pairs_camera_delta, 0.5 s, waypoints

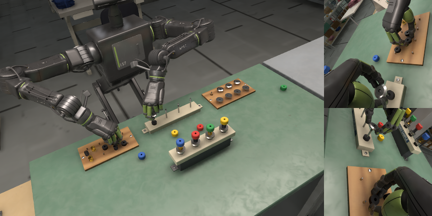R -197 129 960, 10 73 68, 99 3 -17, 17, tips 15 29 124, 24 61 126, 6 61 126, -10 40 66, -22 39 60. L -38 23 973, 10 75 66, 30 -65 70, 24, tips 16 -27 124, 24 -66 125, 6 -66 125, -10 -43 56, -22 -41 51. Base. Camera 743, -10 -74 -67

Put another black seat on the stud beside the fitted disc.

R: position x=+0 y=+0 z=+0 grip=-16 thumb thumb_x=+2 thumb_y=+18 thumb_z=-5 index index_x=-2 index_y=-8 index_z=-3 middle middle_x=+0 middle_y=-8 middle_z=-4 ring ring_x=+0 ring_y=+0 ring_z=-4 little little_x=+1 little_y=+1 little_z=-4 | L: position x=+1 y=+8 z=+7 grip=-15 thumb thumb_x=+2 thumb_y=-17 thumb_z=-5 index index_x=-1 index_y=+8 index_z=-2 middle middle_x=+0 middle_y=+8 middle_z=-3 ring ring_x=+0 ring_y=+0 ring_z=+0 little little_x=+0 little_y=+0 little_z=+0 | base forward=+0 left=+0 turn_left=+0.0
